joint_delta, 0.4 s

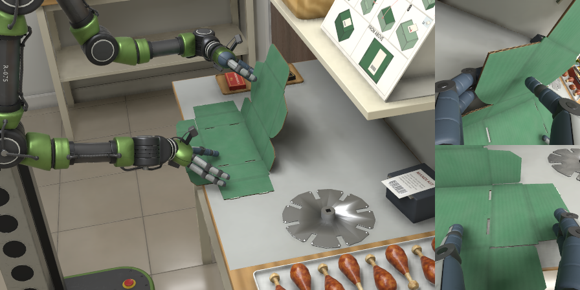R joints -9 -24 99 63 -34 33, 478 -131 27, 85 -5 -53, -2 -100 7, 126, tips 0 -76 146, 12 74 147, -12 74 146. L joints 13 13 71 91 -88 36, 650 131 142, 66 -62 -42, -38 -77 51, 50, tips 0 34 146, 12 -32 146, -12 -33 146. Torso joints 747. Base. Camera 289 -1529 996, 11 84 -54, 98 -18 -7

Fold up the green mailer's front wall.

R475538584293381792482t500513500i500488500m500487500 L554505493495446498504t500502500i500497500m500498500 B500500500
